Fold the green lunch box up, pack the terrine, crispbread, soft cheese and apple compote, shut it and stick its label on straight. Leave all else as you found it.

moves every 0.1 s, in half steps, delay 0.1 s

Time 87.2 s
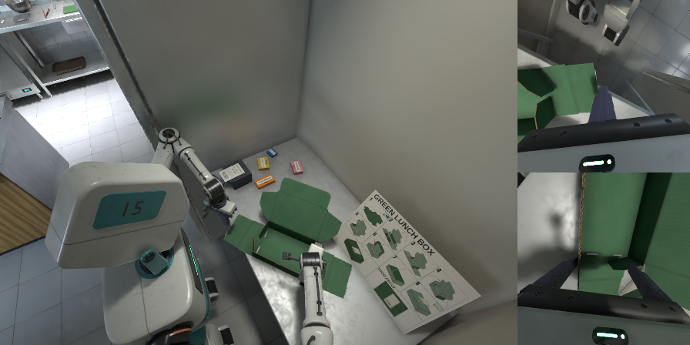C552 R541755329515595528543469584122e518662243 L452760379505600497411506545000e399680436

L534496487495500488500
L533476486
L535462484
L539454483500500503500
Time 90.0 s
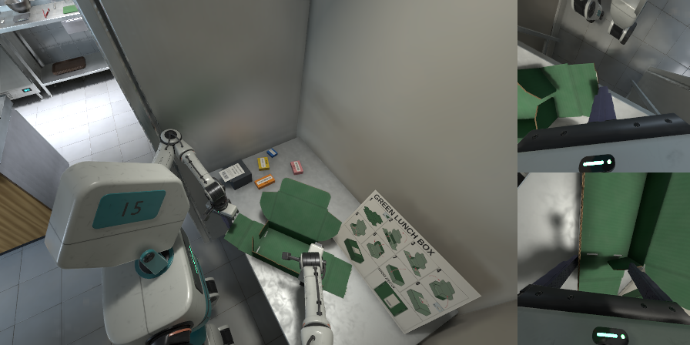C552 R541755329515595528543469584122e518662243 L455763378510599495411512545000e400681436

hold
hold
L516482496499500496500
L524464491497500494500
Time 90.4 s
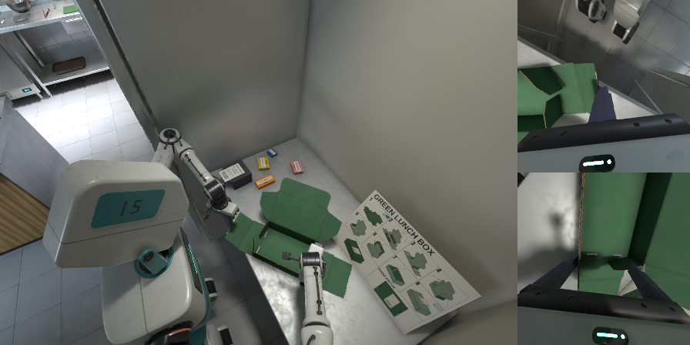C552 R541755329515595528544469584122e519662243 L457760377512599494411513544000e400680436

L532458487496500493500
L536462486496500493500
L526476490
hold
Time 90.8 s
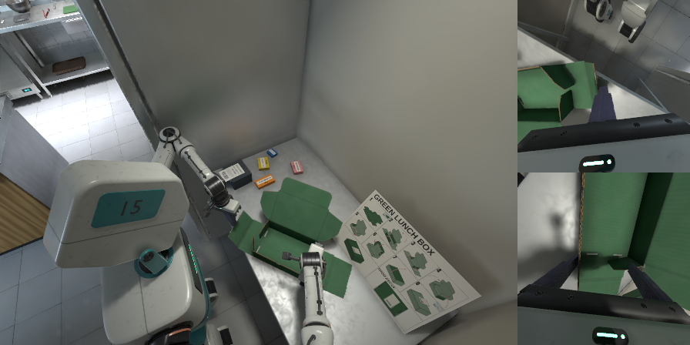C552 R541755329515595528544469584122e519662243 L462752374516598492412518544000e402678436

hold
hold
R492528488484500509504
R492526486478500512506
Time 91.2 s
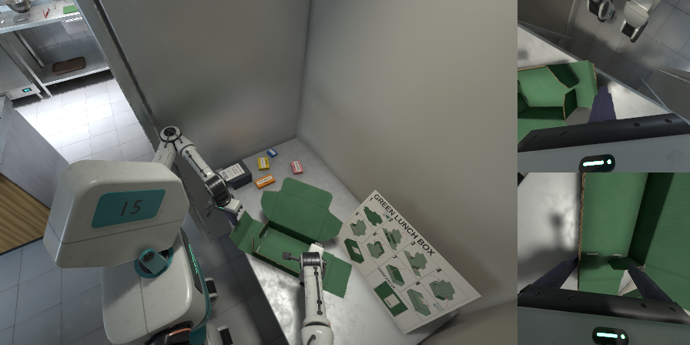C552 R541755329515595527544469584122e519662243 L463751374517598492412519544000e403677436

R492524486474502516500
R491522484474502516500 L506500500
R492526486480500513500 L513490496
R493528487484500509500 L520480492
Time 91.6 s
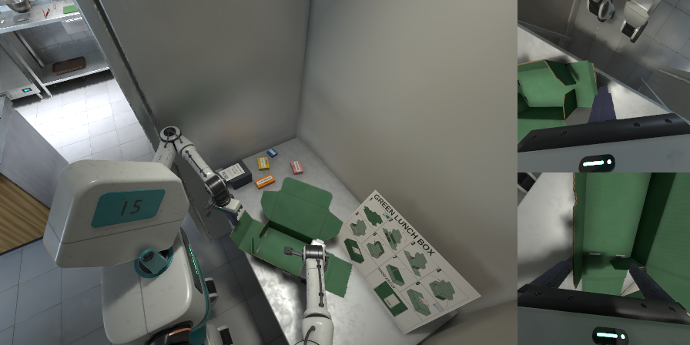C552 R541754329511598519545478586128e519661248 L463751374517598492412519544000e403677436

L530472488499500499500
L533472486497500497500
L524482491
R492530486
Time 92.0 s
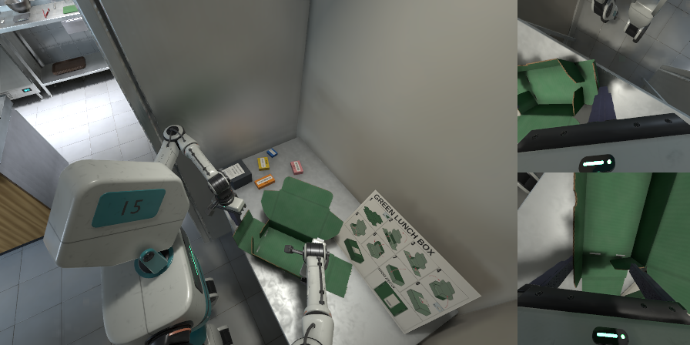C552 R541754329511598518545479587128e519661248 L468745371518598491412520544000e408675435

hold
hold
L522510491497500494500
L537520482495498488500
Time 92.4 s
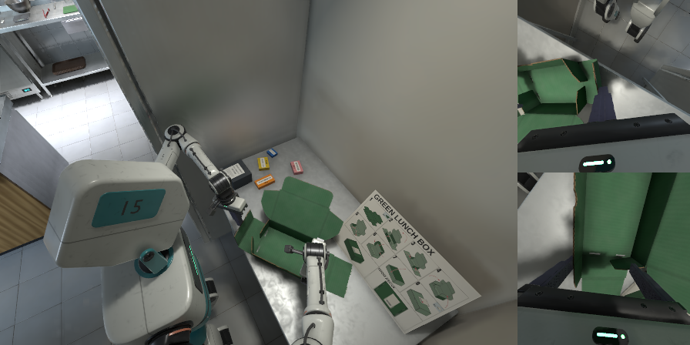C552 R541754329511598518545479587128e519661248 L469744371518598491412520544000e409674435

L540528482493498487500
L536532483493500487500e510512499
L532536487495500488500
L527538488496500493500
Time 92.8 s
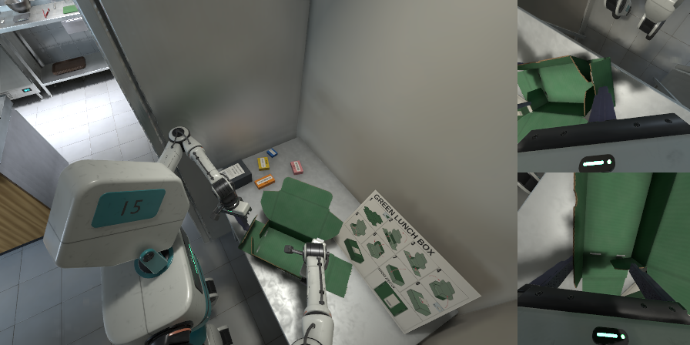C552 R541754329510598518545479587128e519661248 L477750367527595487414530542000e412677434

L524540491
R495528488487500509494 L519540494499500499500
R497528491 L513538496
R499528493487500507488 L509534497
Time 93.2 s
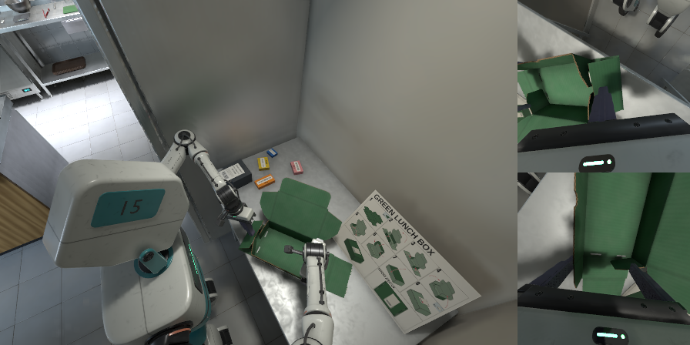C552 R540754329510598518545480587128e519661249 L482758365531594485416534542000e416681433

R499530493 L506522500
R499530493
R499530493488502508500
hold
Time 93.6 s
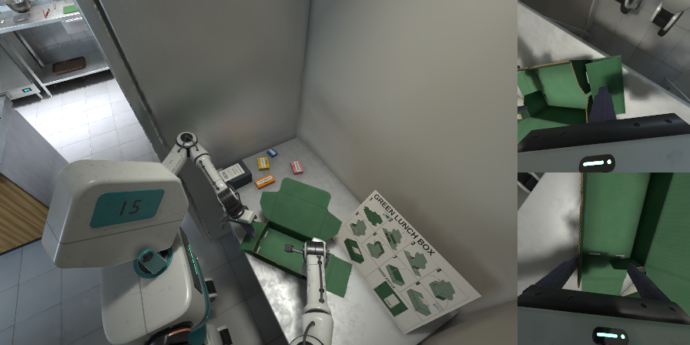C552 R541754329510598517545480587117e519661250 L483761364532594485416535541000e417683433

hold
R499530493488500508493
R499528496
hold
hold
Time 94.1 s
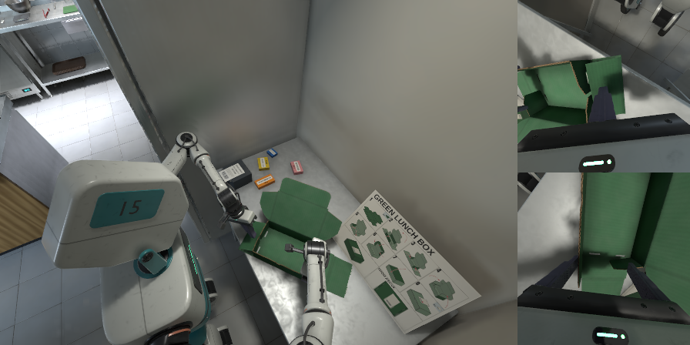C552 R541754330510598517545480587114e519661250 L483761364532594485416535541000e417683433

hold
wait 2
L494492508499500499500
L487474512497500497500
L480468516497500494500
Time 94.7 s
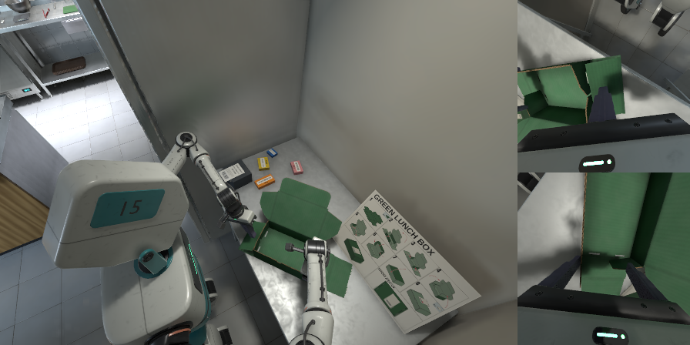C552 R541753330509598517545481587111e519661250 L482760365533593484416536541000e415683434

L478472515496500493532
L491478508
L506482500499500499540
L517484495500500500540
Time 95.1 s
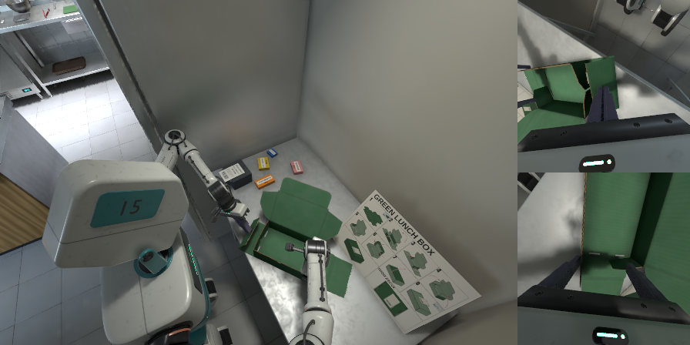C552 R541753330510598516545481587111e519661250 L478754367537591482418541540012e405682436

L520486492501500501540
L521490494501500504540
L521496494501500504540e531486493
L519502494501500504533
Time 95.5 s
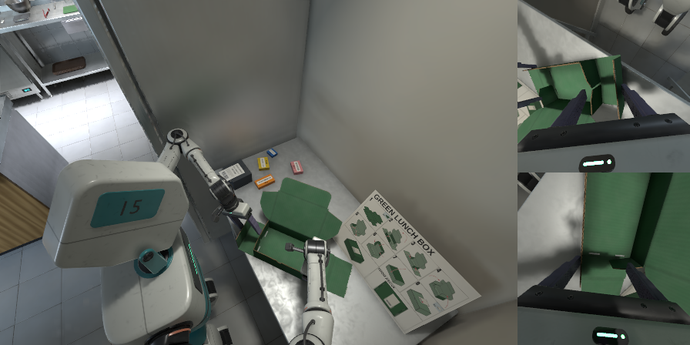C552 R541753330510598516545481587111e519661250 L481750366536592483418540541092e410680435

L514508495501500504500
L504522502
L496536507
L496526504
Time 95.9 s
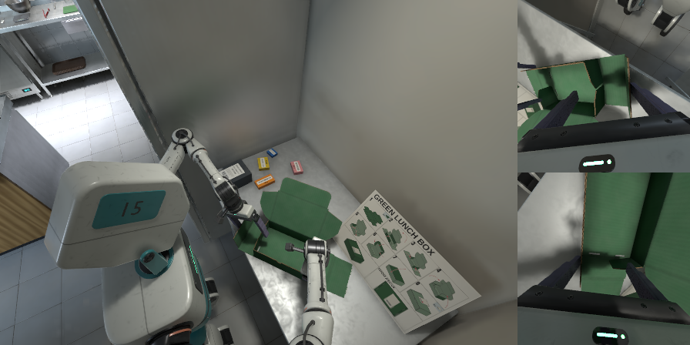C552 R541753330509598517545481587111e519662250 L483752364534593484417538541125e414679434

L500510503
hold
hold
L504526502
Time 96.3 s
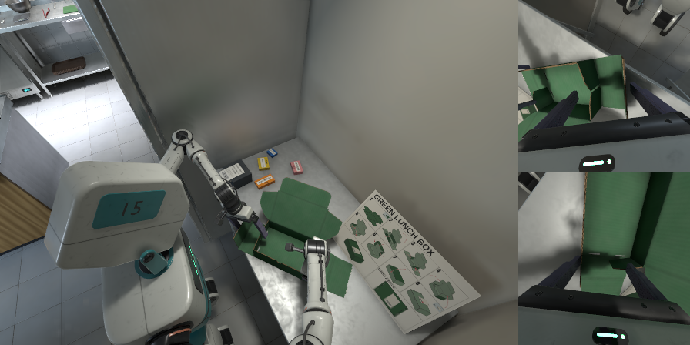C552 R541753330509598516545481587111e519662250 L482755365534593484417538541125e413681434

L508546500
L523534492
L533512486
L527494488499500499500
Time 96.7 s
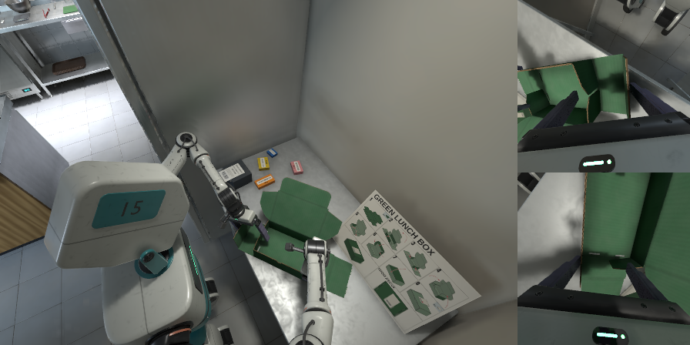C552 R541753330510598516545481587111e519662250 L485761364534593483417538541125e416684433

L514482495497500497495
L516466496495500488500
L519456496492500483489e468488510
L521452494490502477500e456490514
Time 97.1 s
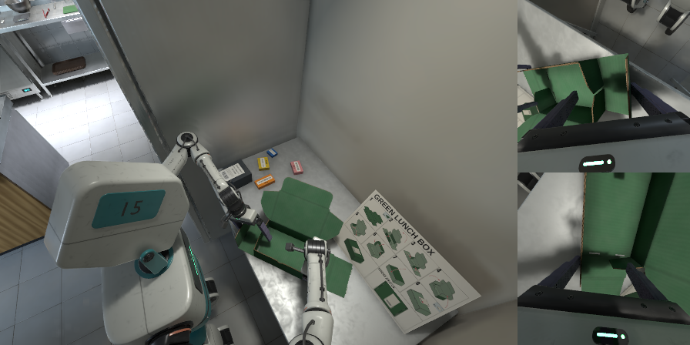C552 R541753330510598516545481587112e519662250 L487756362537591482418541540116e418683433

R493532493 L523454492487500474494e453500514
L529456490484500471500e453508511
L530464488484500471500e460508507
L519480494491500481500e476506506
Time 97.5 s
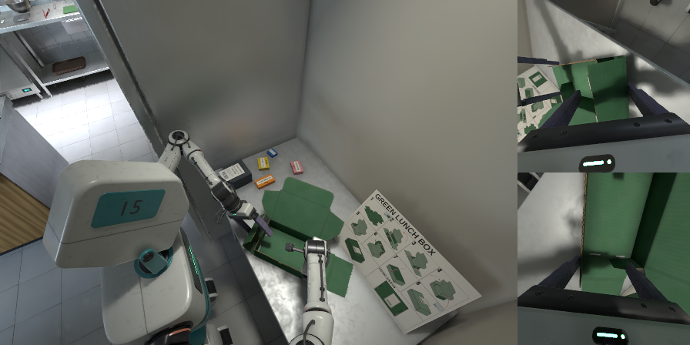C552 R541753330510598517545481587110e519661250 L491747360553580474428560536109e409682435

L509492497e489504500
hold
L504502502
L507500502499500499500
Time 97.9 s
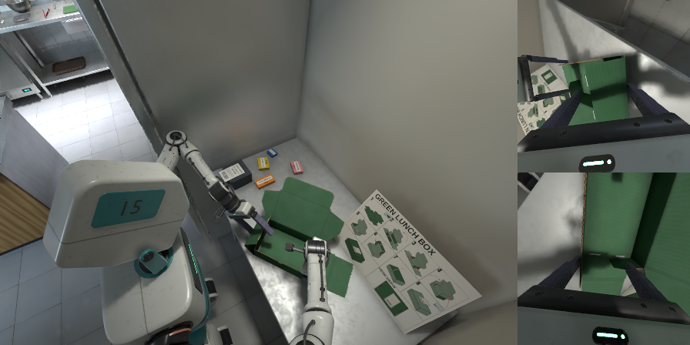C552 R541753330510598517545481587110e519661250 L493745360558577472432564534109e406683436

L523490495493500490500
L537482490491500481475
L527492494492500483500
L507508502495500488460
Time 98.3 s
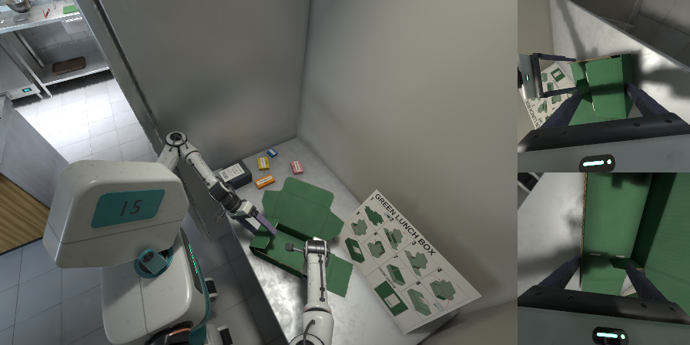C552 R541753330510598517545481587110e519661250 L497742358564570468438572531109e405685436

L493518507496500496460
L487522509499500499460
L493516507500500500463
hold
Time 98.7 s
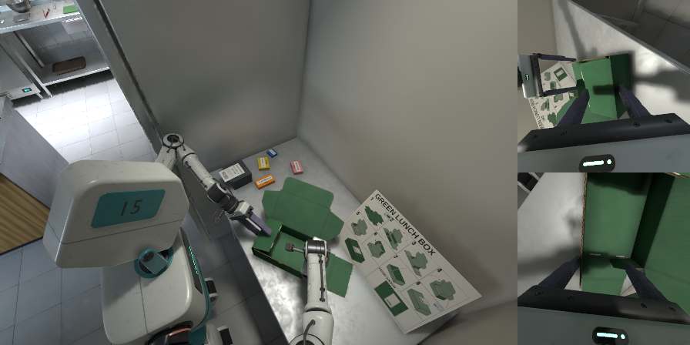C552 R541753330510598517545481587110e519661250 L495745360567567467440574530060e400687436

hold
R496530493
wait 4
L504504502
hold
hold
hold
L506518500505500514497
L506532500513500529487
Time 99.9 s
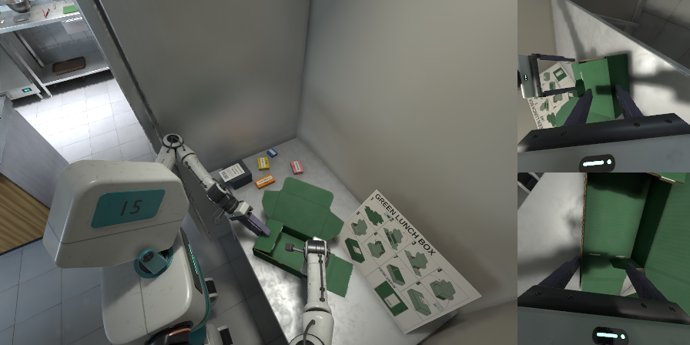C552 R541753330510598517545481587110e519661250 L495746360566567467440574530055e400688436

L506538500519500535500
L501536501520500539477
R500530492490502507500e504516519 L498534504518500540500e587470473
Re502510520 L497540506518500537500e580476469
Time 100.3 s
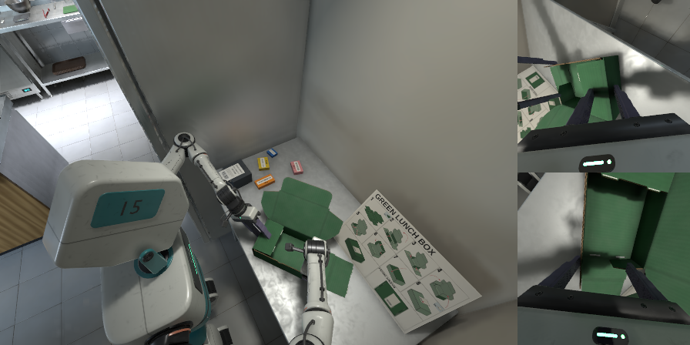C552 R541753330510598516545481587110e519661250 L495751359548584476425554538039e416683433

R495530494 L498546504513500526500
L498548504506500516500
hold
hold
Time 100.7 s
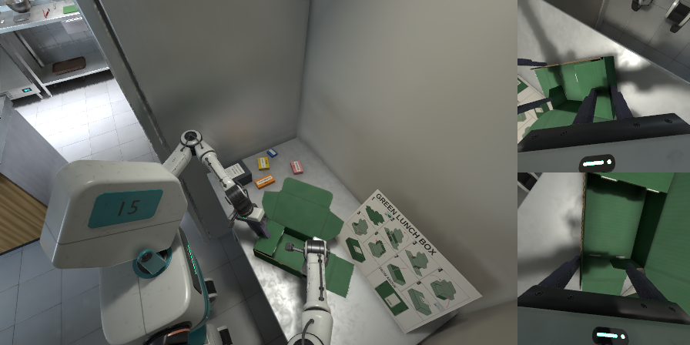C552 R541754330510598516545481587111e519661251 L495750360537591482418540541034e425678430

hold
hold
hold
hold
hold
hold
hold
hold
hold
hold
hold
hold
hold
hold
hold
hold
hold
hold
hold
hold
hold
L496548504
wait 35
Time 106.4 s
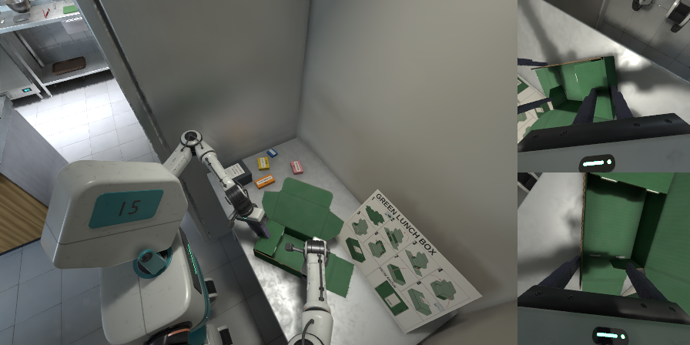C552 R541754330510598517545481587111e519661251 L495750359537591482419541541034e425679430

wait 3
R496526496490500510503 L501532504500498503503
R496524496490500510507 L504516504496498496505
R497520497 L508504503495500494500
R499516499 L510492502495500491500
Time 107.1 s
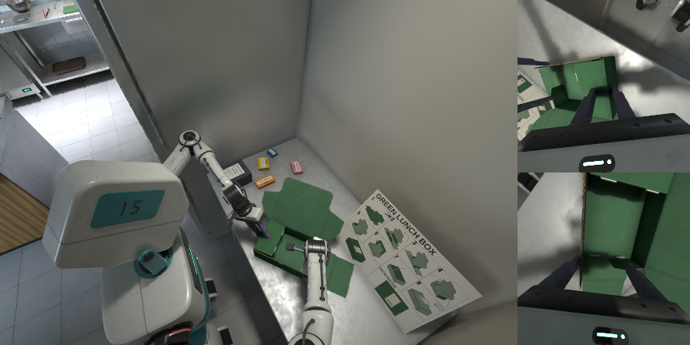C552 R541753330509598516546481587110e519661251 L495751360541589480420545540039e422680431

R499516499491500505500 L507492502
R496514498 L504496502
hold
hold
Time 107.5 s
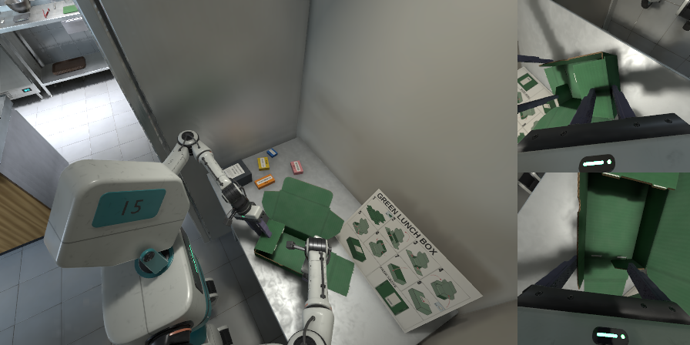C552 R541753330509599514546483587117e519661252 L496749360543588478422548539039e420680432

L503502500
hold
hold
R499512499
R497508500
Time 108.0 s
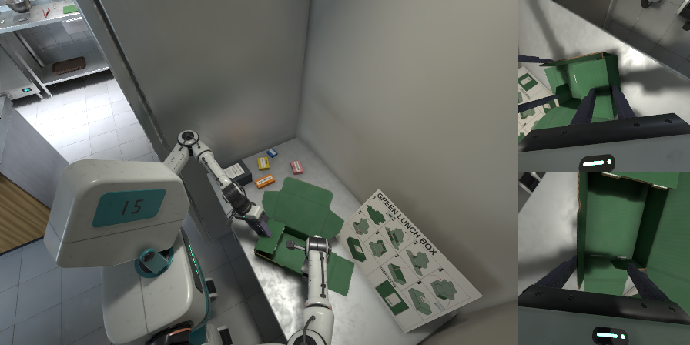C552 R541753330509599514546484587117e519661252 L496749360543588479421548539039e420680432

R497506500
L503504500
R499506499 L501510499500498500500
L500516497500496500497
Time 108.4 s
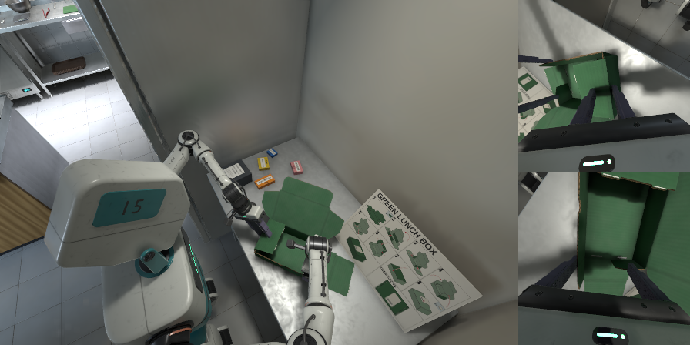C552 R541753330508599513546485587117e519661253 L496749360543588479422548539039e420680432

L497524497503498506500
L496532498504498510500
L496528498504500510500
hold
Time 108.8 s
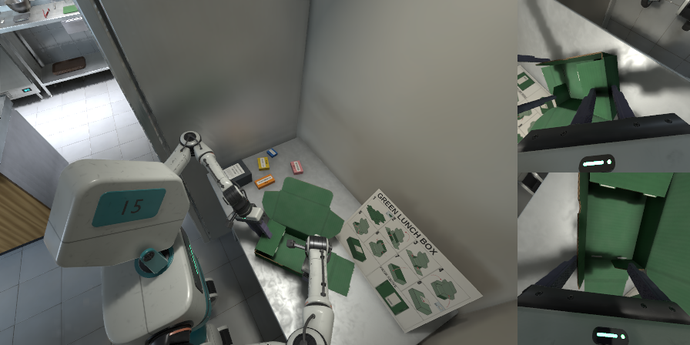C552 R541753330508599513546485588118e519661253 L496751359542589481420547538038e422681431

hold
hold
hold
hold
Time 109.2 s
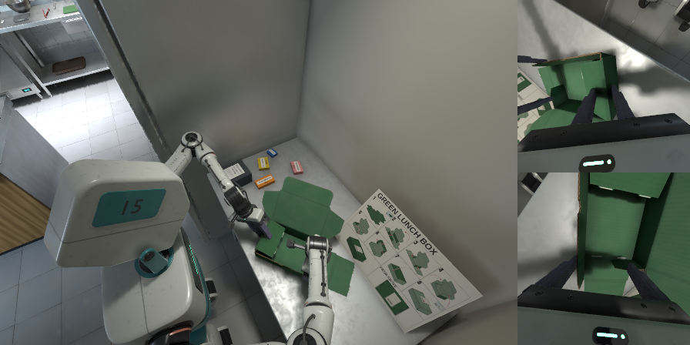C552 R541753330508599513546485588118e519661253 L496752359541589481419545538037e423681431

hold
R500506500499500501494
R503506503
hold
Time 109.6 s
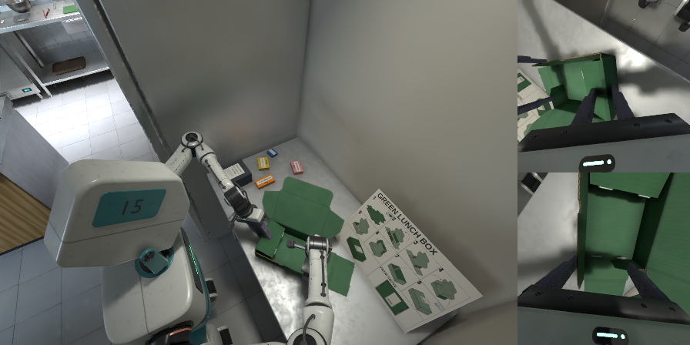C552 R541753330508599513546485587118e519661253 L496753359541589481419545538037e423681431

hold
hold
R500500500500500500500 L500500500500500500500
hold
